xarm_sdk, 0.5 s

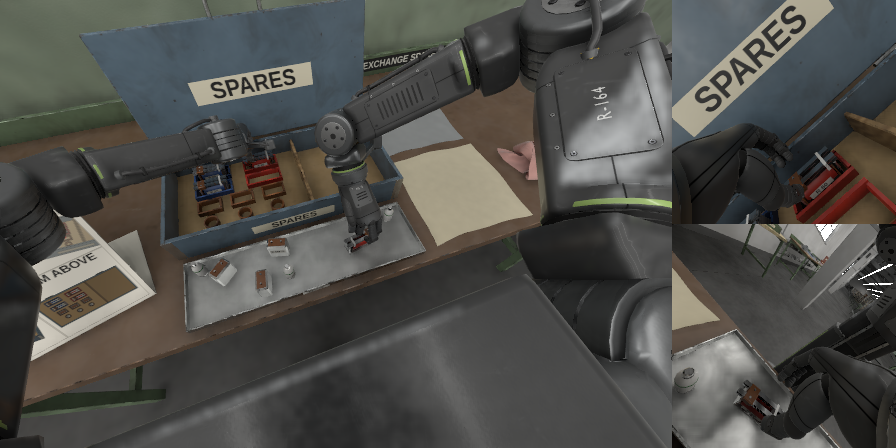R 363 -173 87, 5 1 -100, -99 -14 -5, 44, tips 13 11 105, 20 67 106, 6 68 105, -9 34 56, -18 33 50. L 674 16 83, 24 -5 -97, -97 6 -24, 29, tips 14 -18 104, 21 -59 106, 6 -59 105, -9 -36 48, -18 -35 43. Base. Head -20 58. Camera 119 -24 544, 49 -18 -85, -34 -94 0
right.set_servo_cartesian([362.6, -172.9, 87.2, -177.0, 0.4, -81.9])
right.set_gripper_position(468)
right.move_thumb(12.9, 10.6, 104.7)
right.move_index(19.5, 67.2, 105.9)
right.move_middle(5.6, 67.8, 105.5)
right.move_ring(-8.6, 33.7, 55.6)
right.move_little(-17.8, 33.2, 49.8)
left.set_servo_cartesian([673.9, 15.7, 82.8, -165.9, -2.1, -94.2])
left.set_gripper_position(304)
left.move_thumb(14.1, -17.9, 104.5)
left.move_index(20.9, -59.4, 105.6)
left.move_middle(6.3, -59.2, 105.2)
left.move_ring(-8.6, -35.7, 47.7)
left.move_little(-18.4, -34.8, 43.3)
base.move(0.0, 0.0, 0.0)
head.move(-19.9, 58.0)

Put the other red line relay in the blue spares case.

right.set_servo_cartesian([362.6, -172.9, 87.2, -177.0, 0.3, -81.9])
right.set_gripper_position(471)
right.move_thumb(13.0, 10.3, 104.7)
right.move_index(19.5, 67.4, 105.9)
right.move_middle(5.5, 67.9, 105.4)
right.move_ring(-8.7, 33.6, 55.6)
right.move_little(-17.5, 33.2, 49.9)
left.set_servo_cartesian([673.9, 16.2, 101.9, -165.9, -2.1, -94.2])
left.set_gripper_position(293)
left.move_thumb(13.1, -18.9, 104.5)
left.move_index(20.0, -59.4, 105.5)
left.move_middle(5.5, -59.1, 105.5)
left.move_ring(-8.6, -33.2, 53.5)
left.move_little(-18.0, -33.8, 47.9)
base.move(-0.1, 0.0, 0.0)
